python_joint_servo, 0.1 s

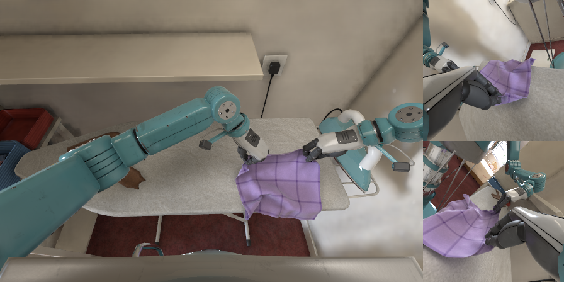R joints 71 74 -95 99 135 -47 -98, 393 -292 982, 15 19 -97, 0 98 19, 0, tips 15 41 125, 22 49 125, 4 48 126. L joints 55 2 -67 80 68 -73 -53, 392 -111 970, 17 0 -99, 42 90 7, 0, tips 15 -41 124, 22 -49 125, 6 -48 126. Torso joints 417. Base. Head 0 54. Camera 108 0 1464, 58 0 -81, 0 -100 0
right.servo_j([1.238, 1.290, -1.650, 1.722, 2.356, -0.820, -1.705])
right.gripper.move(0.000)
right.move_thumb(0.015, 0.041, 0.125)
right.move_index(0.022, 0.049, 0.125)
right.move_middle(0.004, 0.048, 0.126)
left.servo_j([0.962, 0.027, -1.165, 1.392, 1.191, -1.275, -0.931])
left.gripper.move(0.000)
left.move_thumb(0.015, -0.041, 0.124)
left.move_index(0.022, -0.049, 0.125)
left.move_middle(0.006, -0.048, 0.126)
torso.move(0.417)
base.move(0.000, 0.000, 0.000)
head.move(-0.001, 0.950)

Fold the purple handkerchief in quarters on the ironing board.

right.servo_j([1.278, 1.327, -1.642, 1.794, 2.315, -0.825, -1.589])
right.move_thumb(0.019, 0.075, 0.108)
right.move_index(0.018, 0.027, 0.114)
right.move_middle(0.005, 0.036, 0.119)
left.servo_j([0.922, 0.045, -1.183, 1.493, 1.080, -1.232, -0.761])
left.move_thumb(0.019, -0.071, 0.109)
left.move_index(0.018, -0.027, 0.113)
left.move_middle(0.006, -0.036, 0.119)
